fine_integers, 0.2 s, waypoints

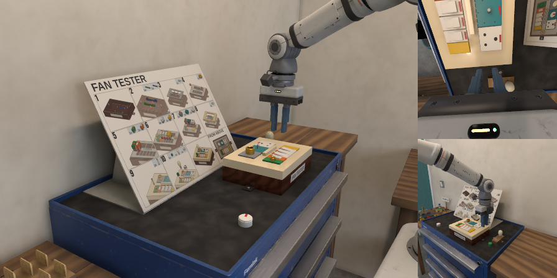R 521 -96 99, -1 1 -100, 100 9 0, 19. Camera 48 828 389, 59 -75 -30, -78 -62 1
52110,-9613,9908,-21071,-23120,-97,1924

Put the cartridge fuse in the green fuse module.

53630,-14951,8343,-21099,-23180,-86,1924
